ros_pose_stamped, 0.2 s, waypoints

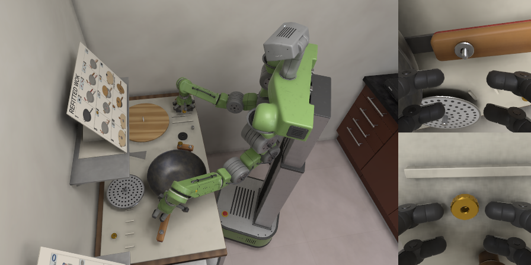R 558 -222 19, 8 -17 -98, 90 44 0, 36, tips 18 -26 131, 18 26 130, -18 26 131, -18 -26 130. L 423 488 120, 39 -3 -92, 7 100 0, 37, tips 18 27 130, 18 -26 131, -18 -27 131, -18 27 131. Base. Camera 133 952 1327, 16 -61 -78, -96 -29 2
right_pose: {position: {x: 0.5578, y: -0.2222, z: 0.0186}, orientation: {x: 0.526, y: 0.845, z: -0.052, w: 0.082}}
right_gripper: {position: 0.0358}
right_thumb: {thumb_x: 0.0182, thumb_y: -0.0257, thumb_z: 0.1308}
right_index: {index_x: 0.0184, index_y: 0.0261, index_z: 0.1305}
right_middle: {middle_x: -0.0184, middle_y: 0.0256, middle_z: 0.1305}
right_ring: {ring_x: -0.0184, ring_y: -0.0261, ring_z: 0.1303}
left_pose: {position: {x: 0.4228, y: 0.4881, z: 0.1197}, orientation: {x: 0.032, y: 0.979, z: -0.007, w: 0.199}}
left_gripper: {position: 0.0367}
left_thumb: {thumb_x: 0.0182, thumb_y: 0.0265, thumb_z: 0.1303}
left_index: {index_x: 0.0184, index_y: -0.0262, index_z: 0.1309}
left_middle: {middle_x: -0.0184, middle_y: -0.0266, middle_z: 0.1310}
left_ring: {ring_x: -0.0184, ring_y: 0.0269, ring_z: 0.1306}
base: {forward: 0.0000, left: 0.0000, turn_left: 0.000}

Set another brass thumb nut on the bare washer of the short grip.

right_pose: {position: {x: 0.5576, y: -0.2215, z: 0.0134}, orientation: {x: 0.526, y: 0.845, z: -0.052, w: 0.083}}
right_thumb: {thumb_x: 0.0182, thumb_y: -0.0259, thumb_z: 0.1309}
right_index: {index_x: 0.0184, index_y: 0.0264, index_z: 0.1306}
right_middle: {middle_x: -0.0184, middle_y: 0.0258, middle_z: 0.1306}
right_ring: {ring_x: -0.0184, ring_y: -0.0263, ring_z: 0.1304}
left_thumb: {thumb_x: 0.0181, thumb_y: 0.0273, thumb_z: 0.1303}
left_index: {index_x: 0.0184, index_y: -0.0258, index_z: 0.1307}
left_middle: {middle_x: -0.0184, middle_y: -0.0265, middle_z: 0.1311}
left_ring: {ring_x: -0.0184, ring_y: 0.0262, ring_z: 0.1313}
